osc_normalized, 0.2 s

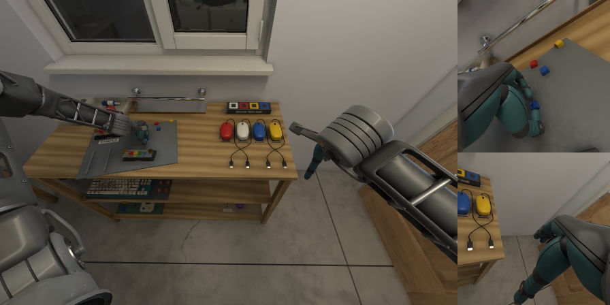R 578 39 236, 0 0 -100, 100 0 0, 96, tips 15 -12 123, 21 106 124, 4 106 125, -13 107 122. L 375 708 9, 0 -1 -100, -65 -76 1, 13, tips 17 -27 106, 18 -67 108, 7 -43 74, -10 -41 66. Camera 216 49 625, 46 40 -80, 66 -76 0

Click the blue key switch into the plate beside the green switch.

[0.000, 0.000, 0.000, 0.000, 0.000, 0.000, -1.00, 0.000, 0.000, 0.000, 0.000, 0.000, 0.000, 0.000, 0.000, 0.000, 0.000, 0.000, 0.000, 0.000, 0.000, 0.000, 0.000, 0.000, 0.000, 0.87, -0.005, -0.033, 0.000, -0.003, 0.032, 0.000, 0.000, 0.000, 0.000, 0.000, 0.000, 0.000]
